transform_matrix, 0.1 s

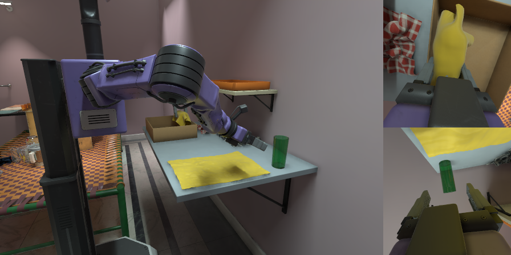R 585 -274 927, 86 0 -50, 0 100 1, 92. L 515 389 913, -1 -31 -95, -100 4 0, 59. Base. Camera 82 -882 1191, 36 90 -26, 93 -37 -1
right matrix: -0.502 -0.002 0.865 0.585 0.003 1.000 0.005 -0.274 -0.865 0.005 -0.502 0.927; gripper: 0.092
left matrix: -0.038 -0.999 -0.013 0.515 -0.949 0.040 -0.314 0.389 0.314 0.001 -0.949 0.913; gripper: 0.059
base: 0.000 0.000 0.000

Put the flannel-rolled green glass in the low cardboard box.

right matrix: -0.502 -0.002 0.865 0.585 0.004 1.000 0.005 -0.274 -0.865 0.005 -0.502 0.927
left matrix: -0.038 -0.999 -0.010 0.513 -0.950 0.039 -0.311 0.395 0.311 -0.002 -0.951 0.878; gripper: 0.052
